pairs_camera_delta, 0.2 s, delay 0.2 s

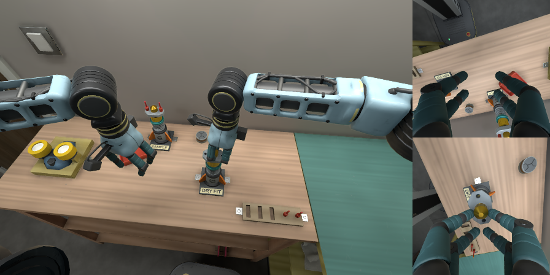R 43 45 542, 0 61 79, 33 -75 58, 21, tips 18 -19 130, 19 19 130, -19 11 130, -19 -10 130. L -182 62 491, 0 61 79, -93 -30 23, 46, tips 19 31 131, 19 -31 131, -19 -31 131, -19 31 131. Base. Camera 1483, 0 -61 -79

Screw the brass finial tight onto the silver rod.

R: position x=+0 y=-5 z=+3 rotation rx=-0.1 ry=-8.7 rz=-11.5 grip=+12 thumb thumb_x=+1 thumb_y=-5 thumb_z=+1 index index_x=+0 index_y=+5 index_z=+1 middle middle_x=+0 middle_y=+15 middle_z=+1 ring ring_x=+0 ring_y=-15 ring_z=+1 | L: position x=-1 y=+0 z=+1 grip=-1 index index_x=+0 index_y=+0 index_z=+0 middle middle_x=+0 middle_y=+0 middle_z=+0 ring ring_x=+0 ring_y=+0 ring_z=+0 | base forward=+0 left=+0 turn_left=+0.0
